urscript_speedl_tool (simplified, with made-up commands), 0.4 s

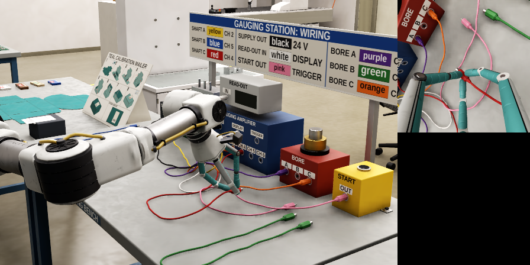R 86 546 1346, 41 82 39, -60 57 -56, 9, tips 0 -10 197, 11 3 198, -11 4 199. Base. Camera 1447, 0 28 96, 100 1 0

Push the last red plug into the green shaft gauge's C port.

speedl(in_tool([-0.013, -0.006, -0.006, 0.00, 0.00, 0.00]), a=5)
rq_move(249)
set_thumb([0.000, 0.010, -0.004])
set_index([-0.019, -0.004, -0.008])
set_middle([0.017, -0.006, -0.009])
set_base([0.000, 0.000, 0.000])
